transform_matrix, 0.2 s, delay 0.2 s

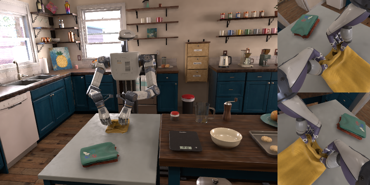R 602 -43 872, -39 14 -91, 86 42 -30, 0, tips 16 41 123, 21 56 126, 4 56 124, -13 49 122, -28 52 110. L 595 51 872, -36 -20 -91, -91 29 30, 0, tips 17 -43 123, 21 -59 126, 3 -55 125, -12 -50 122, -27 -52 109. Base. Camera 1918 366 1481, -96 -12 -27, -12 99 -4
right matrix: -0.341 0.857 -0.386 0.602 0.896 0.421 0.141 -0.043 0.284 -0.298 -0.911 0.872; gripper: 0.000; thumb: 0.016 0.041 0.123; index: 0.021 0.056 0.126; middle: 0.004 0.056 0.124; ring: -0.013 0.049 0.122; little: -0.028 0.052 0.110
left matrix: -0.206 -0.909 -0.363 0.595 -0.937 0.290 -0.196 0.051 0.283 0.300 -0.911 0.872; gripper: 0.000; thumb: 0.017 -0.043 0.123; index: 0.021 -0.059 0.126; middle: 0.003 -0.055 0.125; ring: -0.012 -0.050 0.122; little: -0.027 -0.052 0.109
base: 0.000 0.000 0.000

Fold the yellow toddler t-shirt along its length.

right matrix: -0.324 0.826 -0.461 0.607 0.899 0.420 0.120 -0.043 0.293 -0.376 -0.879 0.847; thumb: 0.021 0.079 0.100; index: 0.019 0.032 0.113; middle: 0.005 0.045 0.120; little: -0.028 0.053 0.110
left matrix: -0.189 -0.877 -0.441 0.600 -0.936 0.296 -0.189 0.052 0.296 0.377 -0.877 0.847; thumb: 0.022 -0.080 0.100; index: 0.019 -0.032 0.114; middle: 0.004 -0.044 0.119
